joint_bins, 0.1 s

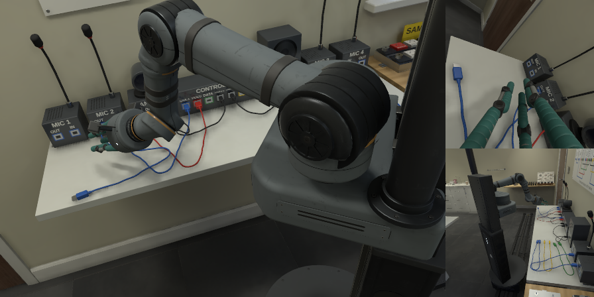R joints -97 115 72 92 -1 -55 108, 668 9 856, 89 -9 -45, 45 -2 89, 27. Torso joints 766. Base. Camera 0 520 1389, 38 -68 -63, -91 -40 -11

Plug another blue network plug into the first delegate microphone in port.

133 131 127 134 107 119 132 53 128 128 128 128
